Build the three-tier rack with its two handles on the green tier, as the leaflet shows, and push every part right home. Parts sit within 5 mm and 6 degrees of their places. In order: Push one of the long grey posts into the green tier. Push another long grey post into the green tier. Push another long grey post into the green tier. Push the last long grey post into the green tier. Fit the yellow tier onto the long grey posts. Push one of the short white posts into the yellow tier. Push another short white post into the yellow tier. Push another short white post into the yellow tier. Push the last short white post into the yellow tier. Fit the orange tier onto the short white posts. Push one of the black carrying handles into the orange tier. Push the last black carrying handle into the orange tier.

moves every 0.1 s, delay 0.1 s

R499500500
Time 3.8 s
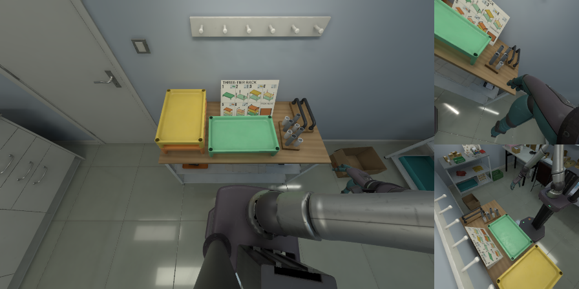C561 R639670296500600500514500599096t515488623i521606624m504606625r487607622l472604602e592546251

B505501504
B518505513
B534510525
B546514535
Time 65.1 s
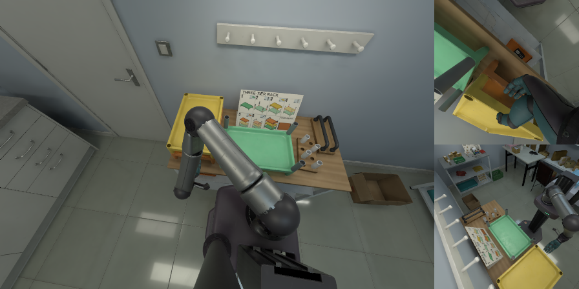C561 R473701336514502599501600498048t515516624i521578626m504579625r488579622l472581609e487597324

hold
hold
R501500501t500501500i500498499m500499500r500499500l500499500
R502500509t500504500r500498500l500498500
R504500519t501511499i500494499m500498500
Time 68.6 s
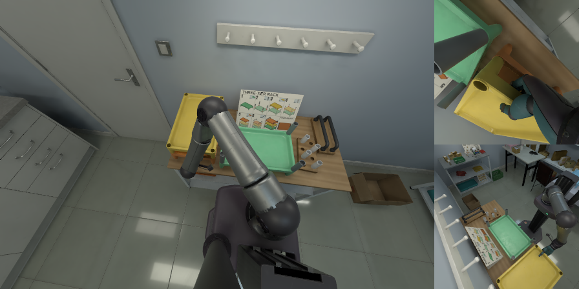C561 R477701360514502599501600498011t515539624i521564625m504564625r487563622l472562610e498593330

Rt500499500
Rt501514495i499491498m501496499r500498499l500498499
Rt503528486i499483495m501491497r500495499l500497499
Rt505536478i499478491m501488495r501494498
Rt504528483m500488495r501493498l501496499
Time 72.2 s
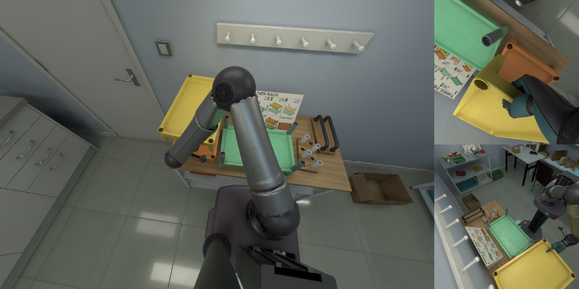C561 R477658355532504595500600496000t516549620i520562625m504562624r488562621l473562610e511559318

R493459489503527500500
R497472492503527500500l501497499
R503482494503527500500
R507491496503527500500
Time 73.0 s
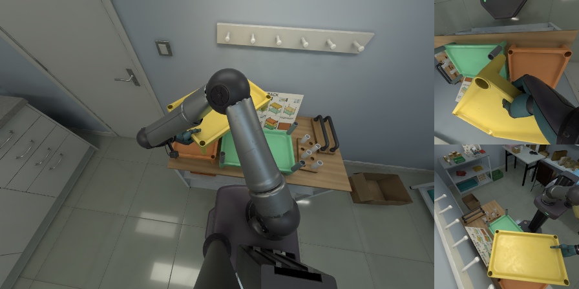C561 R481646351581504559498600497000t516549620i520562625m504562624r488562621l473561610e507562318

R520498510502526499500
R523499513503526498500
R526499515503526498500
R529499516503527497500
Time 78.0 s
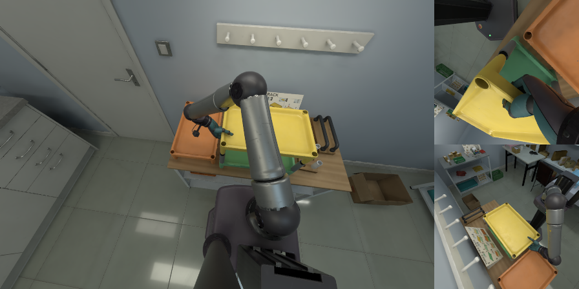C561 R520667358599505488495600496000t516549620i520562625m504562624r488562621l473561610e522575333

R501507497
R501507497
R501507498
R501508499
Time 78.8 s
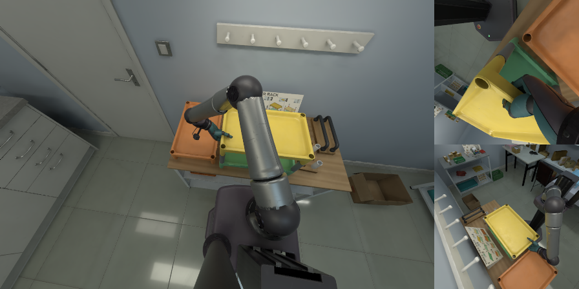C561 R519673358599504488495600496000t516549620i520562625m504562624r488562621l473561610e520579335

hold
hold
R501502499500500500500t502518491i500484494m500491497r500496498l500501500
Rt501506497i500495498m500497499r500499500
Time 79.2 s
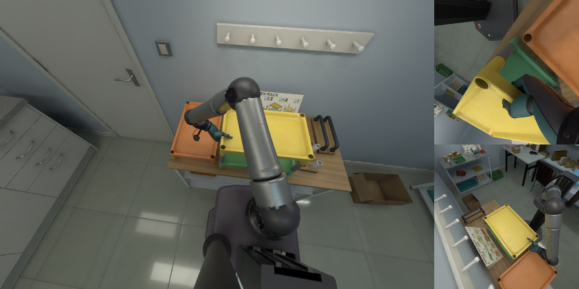C561 R519674358599504488496600496000t516549620i520562625m504562624r488561621l473561610e520580336

Rt500499500i500501500m500501500r500501500
Rt500497500i499504500m500504500r500504500l500503500
Rt500496500i500506500m500506500r500506500l500505500
Rt499475502i500518500m500517500r500515501l501513500
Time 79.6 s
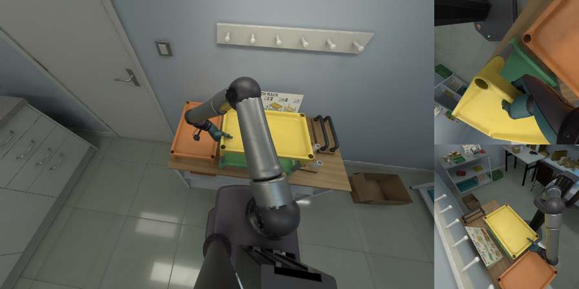C561 R520675358599504488495600496005t516545621i520564625m504564624r488563620l473563610e520580336

Rt499466503i501515501m500515501l500513500
Rt499470502i500510500r500511501l500513500
Rt500487501i500502500m500503500l499509499
Rt500499501
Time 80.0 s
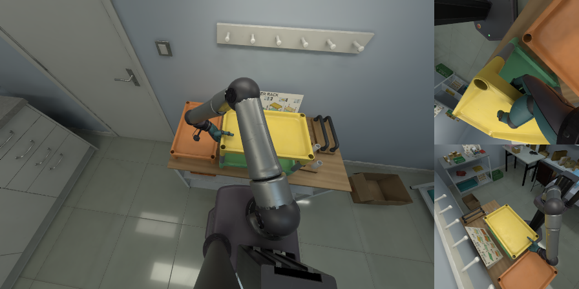C561 R520675358599504488496600496052t515513624i521579625m504579625r488578622l473579610e520580336

Rr500501500
hold
hold
R488499500
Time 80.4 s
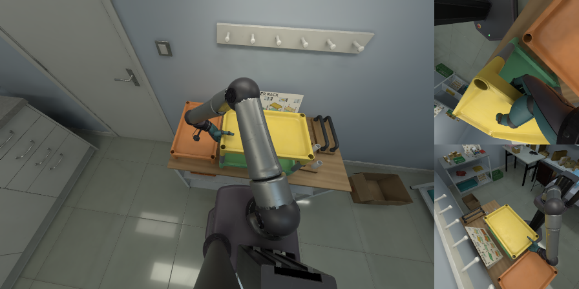C561 R520675358599503488496600496050t515514625i521579625m504579625r487579622l473582609e520580336

R476499501
R464499503
R460499503
R459499503
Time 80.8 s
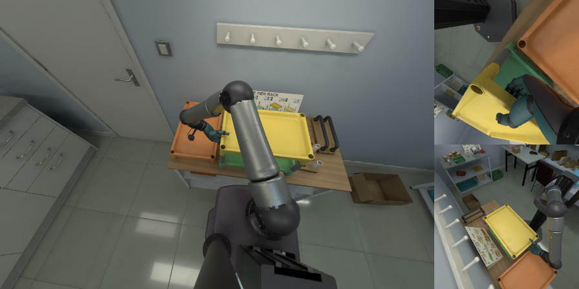C561 R510675359599503488496600496050t515514625i521579625m504579625r487580622l473582609e514584335

R460499503
R464499503
R471499503
R482500501
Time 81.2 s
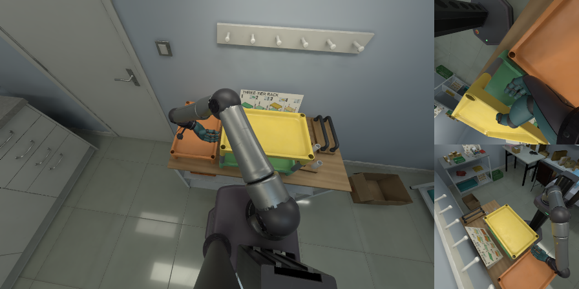C561 R497675360599503488496600496050t515514625i521579625m504579625r487580622l473582609e506590334

R491499500
hold
hold
hold
hold
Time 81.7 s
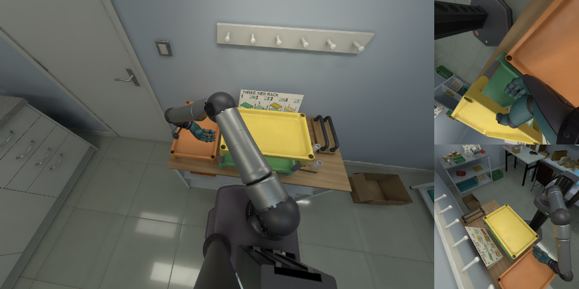C561 R495675361599503488496600496050t515514625i521579625m504579625r487579622l473582609e504591334

Rt500497500i501504501m500502501r500499499
Rt500489501i501513502m501509502r500486494l501493500
Rt500480500i502518501m501518501r501466476l504471492
Rt500477498i502521498m502523500r502463458l506457472
Ri502514497m502518498r504476456l505467458
Rm501510499r502493472l504486463
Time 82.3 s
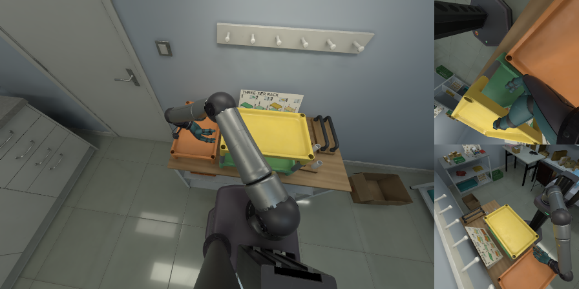C561 R495675361599503488496600496093t515493624i523601626m505600626r490542589l477544592e504591334

Rt500497499r500500486l500500480
Rl501501491
Rr500500496l501500495
R502496499t500512502i500490502m500493500e503501502
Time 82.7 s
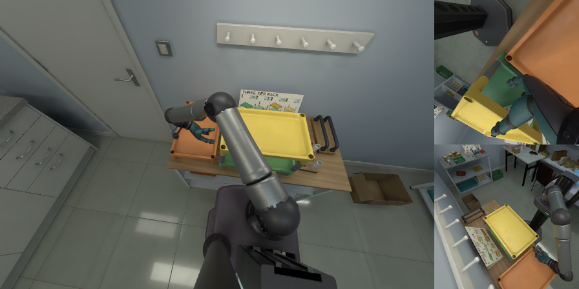C561 R495675361599503488496600496096t515488623i524605624m506606626r490540568l478539562e504591334

R505484499t500517502i500483502m500488500
R510469499501500501500t500515501i500485501m500489500
R514451498502500502500t500509500i500491500m500489500
R520440498503500504500t500503500m500495500
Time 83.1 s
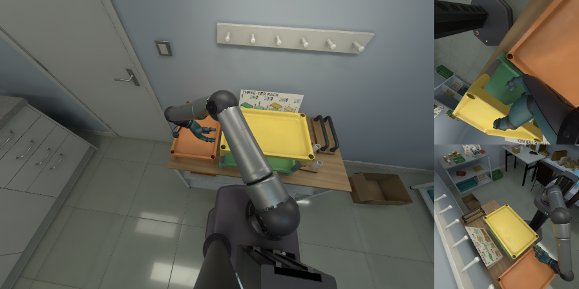C561 R497669361599504488496600496073t515504625i524589626m506595626r490540566l479539560e508584333

R528438497504501506500t500501500m500495500
R540445498506502508500t500503500m501500500e545443482
R553461497508504510500t500513499i500496500m500495499r500501498l500500498e553447480
R564478498511506511500t500506500i500498500m500496500r500500499l500500499e557451477
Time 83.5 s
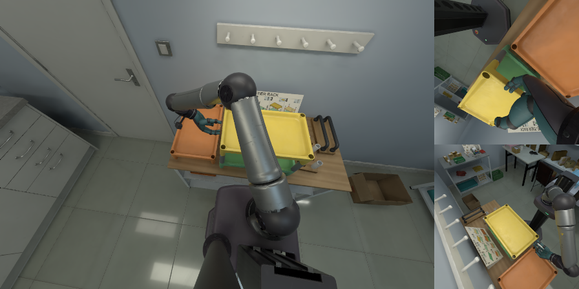C561 R506650360599512488488599502067t515507625i524587626m506590626r490540566l479539560e522565327

R571489497513508513500t501516499i499491500m500489499r500500497l500501498e558454472
R574495497515510514500t500492500i500502500m500501500r500500501l500500501e556457467
R575496497517512516500e554460461
R575498497518514516500
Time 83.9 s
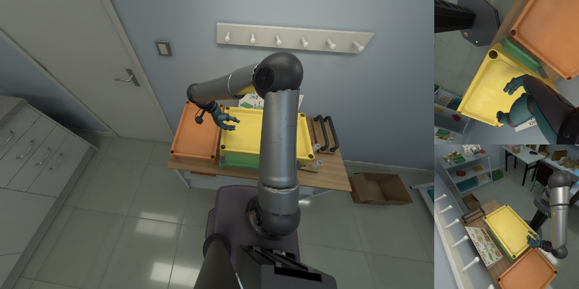C561 R528647360594528482475595518054t516515625i523583626m506584625r490540565l479539558e540550317

R575499498519516516500
R575501497519518515500
R575502498519519515500
R575503497519519515500
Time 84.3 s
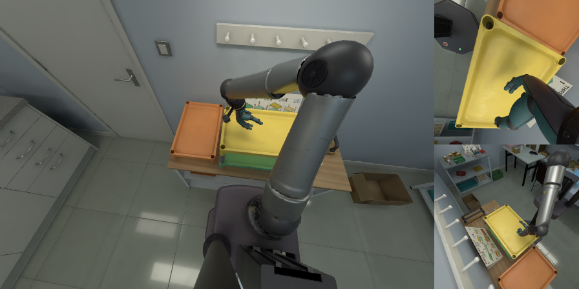C561 R552648359583549473465583543066t515506624i523587626m506588625r490540566l479539559e553541302

R576503497520519515500
R576503496520519515500
R576503496519519515500e528494470
R576504497519518515500e531499475
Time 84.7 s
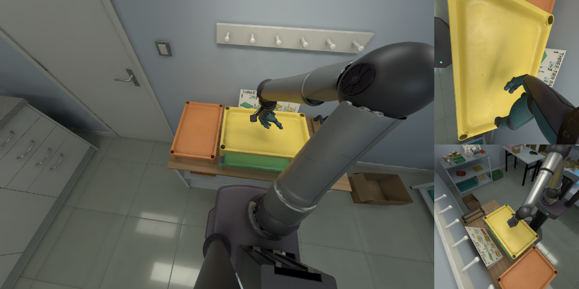C561 R576650358566569470464565567066t515506624i523587626m506588625r490540566l479539559e561537290

R576504496518518515500e536503477
R576504496518517515500e542507477
R576504495517516515500e550512475
R576504495517514515500
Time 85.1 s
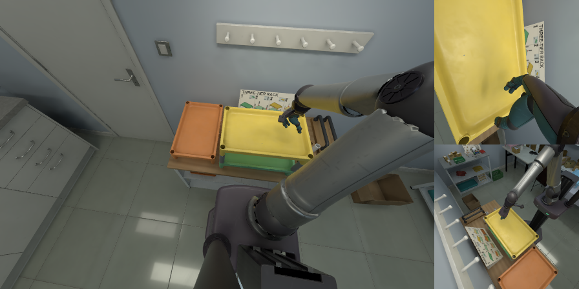C561 R600652358547584474470543585066t515506624i523587626m506588625r490540566l479539559e575538283

R576505494516512516500
R575507494515511516500
R572515494514509517500
R566526495514507517500
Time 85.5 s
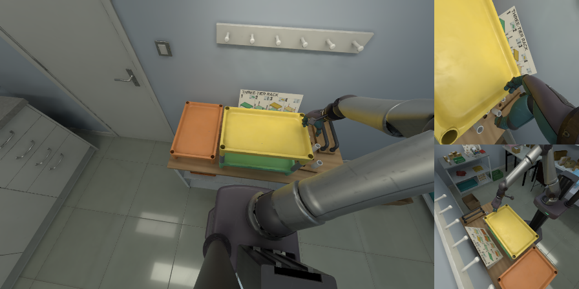C561 R624655357527595484477522595066t515506624i523587626m506588625r490540566l479539559e596549272

R553543495512505516500
R541555496509503514500
R530564497506501511500
R525567498505500508500
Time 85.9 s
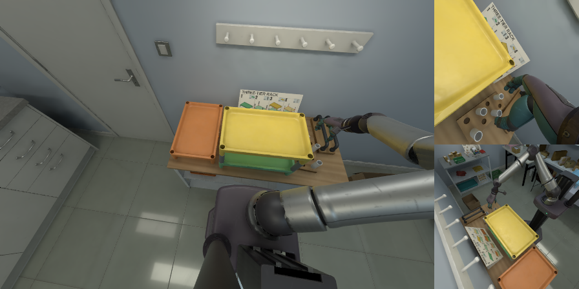C561 R641669356509600496480506598066t515506624i523587626m506588625r490540566l479539559e615570265

R521569498504499506500
R517569498503499504500
R511567498501500503500
R506562499
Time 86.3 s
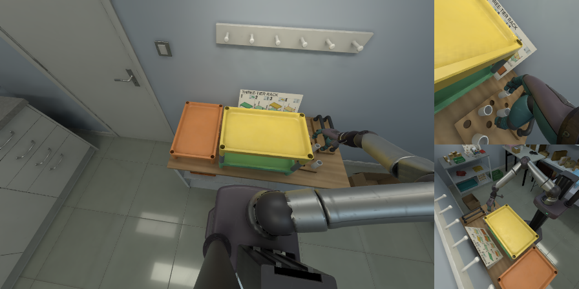C561 R648692356501600500479500598066t515506624i523587626m506588625r490540566l479539559e625592265

R502550499500500500500
R500535499
R500519499
R499508499
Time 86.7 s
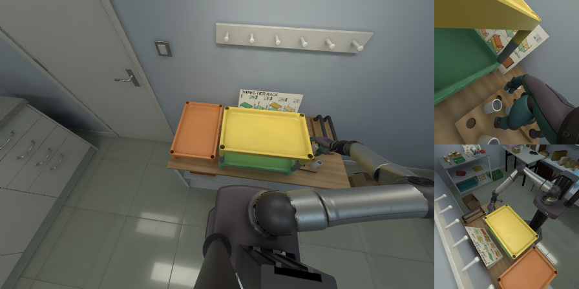C561 R649708356500600500479500598066t515506624i523587626m506588625r490540566l479539559e628603267

hold
hold
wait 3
R498498499
R497498500
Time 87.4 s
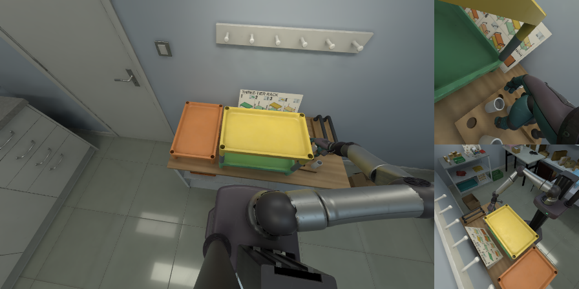C561 R649710356500600500479500598066t515506624i523587626m506588625r490540566l479539559e628603267

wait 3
R499499499
hold
R499501499t500505500i500497500m500495500
R499508500
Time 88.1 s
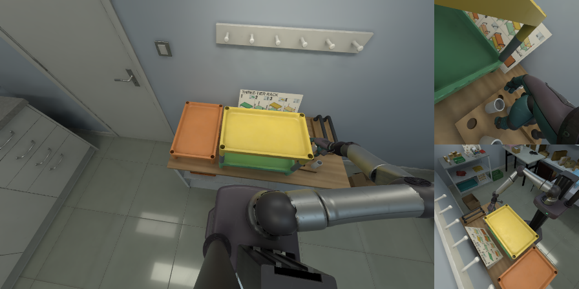C561 R649709356500600500479500598066t515506624i523587626m506587625r490540566l479539559e628603268

R500517500t500505500i500496500m500495500
R500526500t500505500i500496500m500495500
R500529500i500496500m500495500
R498526500t500504500i500496500m500495500
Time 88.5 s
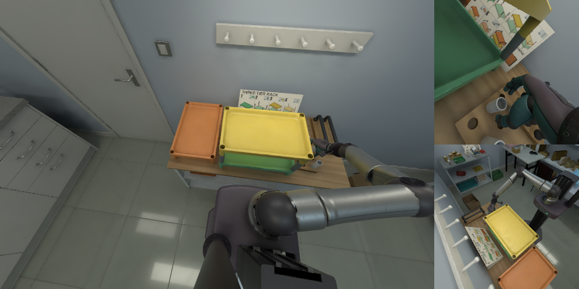C561 R649715356500600500479500598054t515513624i523582626m506581625r490540566l479539559e628609269

R498521500t500504500i500495500m500495500
Rt500504500i500495500m500495500
R499506499t500504500i500495500m500495500
Rt500504500i500494500m500495500
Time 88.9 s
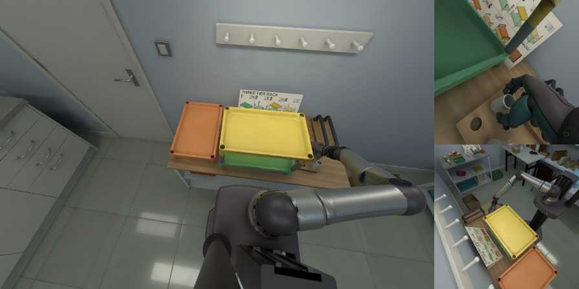C561 R649722356500600500479500598044t515517624i523576626m506574625r490540566l479539559e628614270

Rt500504500i500494500m500496500
Rt500504500i500494500m500496500
Rt500504500i500494500m500496500
Rt500504500i500494500m500496500
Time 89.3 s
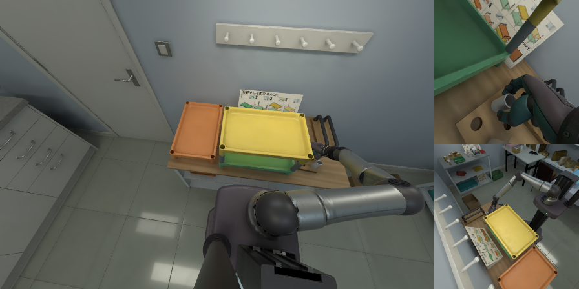C561 R649723356500600500479500598033t515522624i523569626m506569625r490540566l479539559e628614270

Rt500504500i500493500m500496500
Rt499500500i500496500m500495500
R499497499t500505499i500497499m500499500
R499485499t501512497i499495498m500497498r500500498l500501498
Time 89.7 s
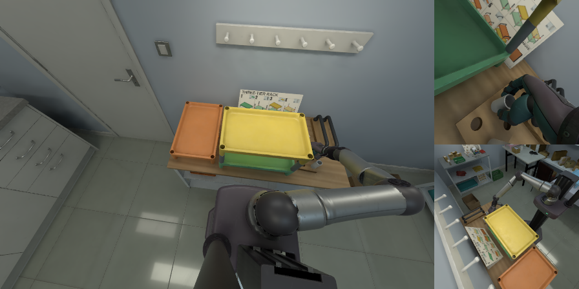C561 R649722356500600500479500598028t515522625i524565626m506565626r490540566l479539559e628614270

R499470499t502519495i499493497m500495497r500500497l501500497
R499454499t502519495i499491497m500493497l501500497
R498446499i499490497m500492497r500500497l501500498
R496441499500499500500r500500497l500500498
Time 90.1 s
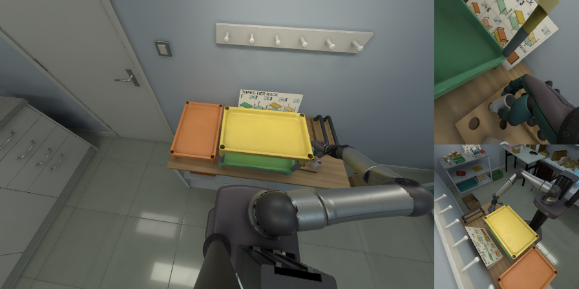C561 R649713356501600500479500598026t515525624i524565625m506566625r490540563l479539557e628604268

R493439499500497499500l500500498
R488436498500495498500r500500497l500500498
R483433497500493497500e486452486
R478431497500491497500r500500497l500501498e483452484
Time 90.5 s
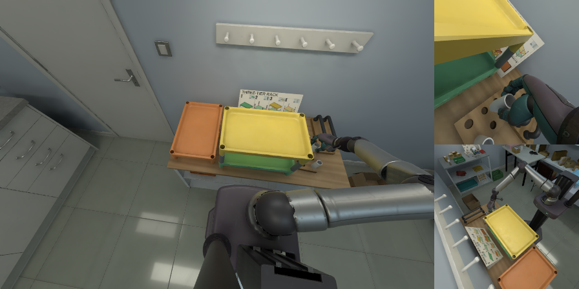C561 R647693356502600500476500597026t515525624i524565625m506566625r491540560l479539554e624588265

R475430496500490497500e480453484
R474430496501488497500
R473431497501487496500r499501499l500501499
R472431496500486496500
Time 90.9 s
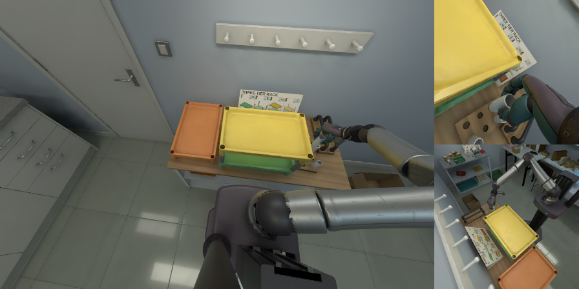C561 R640669355506600501465501594026t515525624i524564625m506566625r491540558l479540552e617572259

R469433496500486496500
R460441495500486497500r500501499l500501499
R450453494500486498500
R439469493499486499500
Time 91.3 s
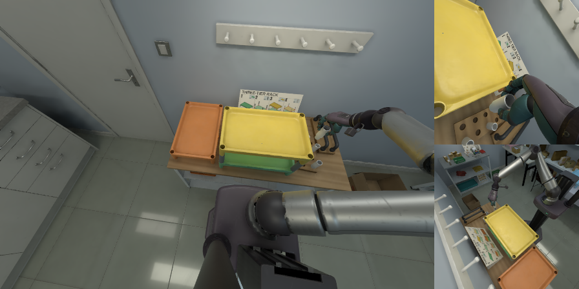C561 R629648354510599503450503587026t515525624i524564625m506566625r490541557l478542551e608560255

R433483492499486500500t502517496r500502499
R428492491499487500500
R427495491499487501500
R427496491499487501500
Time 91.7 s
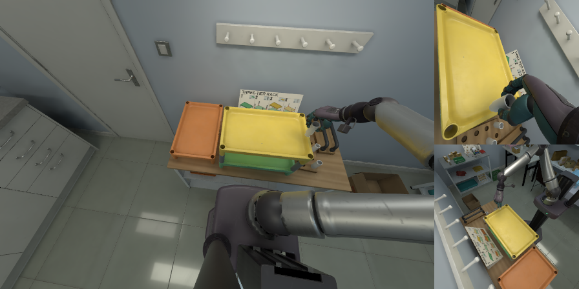C561 R607642352511599504437504578026t515525624i524564625m506566625r490543556l478542551e601552253

R427496491499486502500
R427496491499486502500
R427496491499485502500
R427496491498485502500
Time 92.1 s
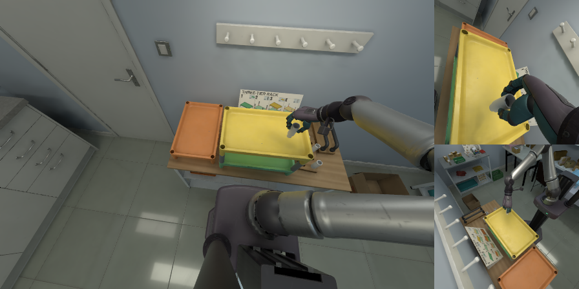C561 R583641349509600504426504567026t515525624i524564625m506566625r490543556l478542551e596548253

R428496491498484503500
R428496491498483503500
R428496491498483504500t503517495i498490497
R428496491498483503500
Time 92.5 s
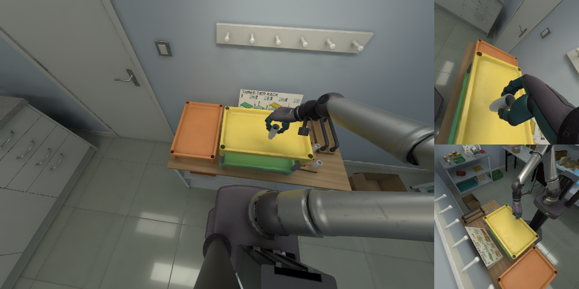C561 R559640347506600503414503552026t515525624i524564625m506566625r490543556l478542551e594546258

R428496492498484503500
R428495492498485503500
R428496491498487503500
R428496491499490503500
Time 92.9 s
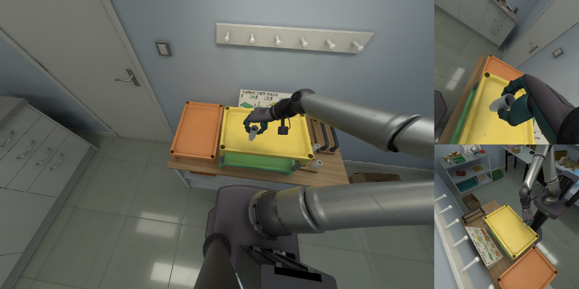C561 R535638344502600501406502535026t516525624i524565625m506566625r490543556l478542551e592545267

R430497491499492502500
R439503492
R451510493500497501500
R469517495
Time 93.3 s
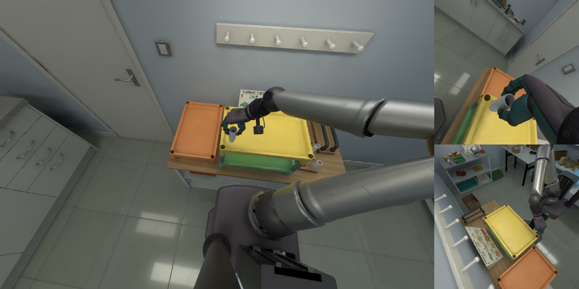C561 R513638342501600500404501527026t516525624i524565625m506566625r490543556l478542551e585542278

R484520497
R495515498
hold
R500502499500500500500
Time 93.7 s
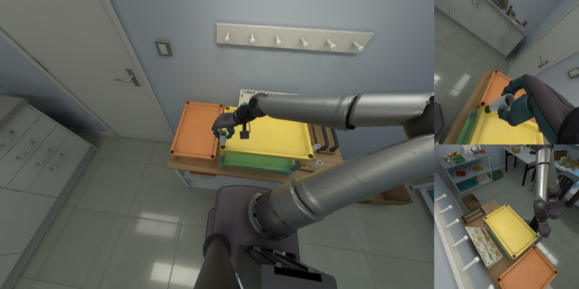C561 R507644341500600500403500526026t516525624i524565625m506566625r490543556l478542551e584543283

hold
hold
R501499499
Rt501517496l501499501
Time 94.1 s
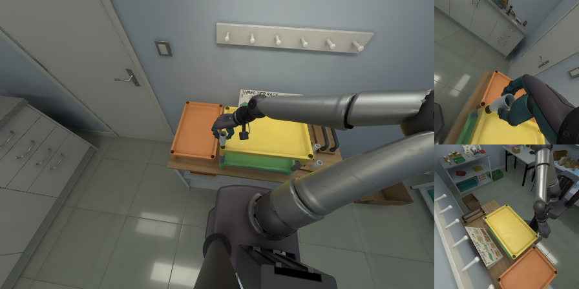C561 R507645341500600500403500526026t516525624i524565625m506566625r490543556l478542551e584544284

hold
hold
Rt502517496l501499501
hold
Rl501499501
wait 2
